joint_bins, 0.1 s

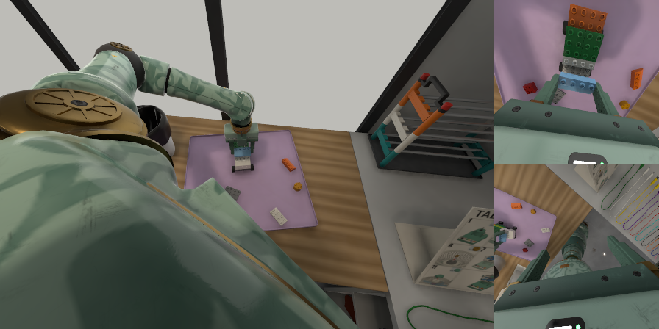R joints 128 34 -97 105 -98 116 -148, 391 -130 521, 0 0 -100, 0 -100 0, 110. L joints 61 71 -89 105 92 -76 -69, 371 386 130, 0 0 -100, 78 -63 0, 62. Torso joints 420. Base. Head 47 56. Camera 88 53 685, 38 41 -83, 73 -68 0

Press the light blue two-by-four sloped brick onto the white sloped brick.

128 128 128 128 128 128 128 255 127 127 128 127 127 130 127 119 128 128 128 128 128 128
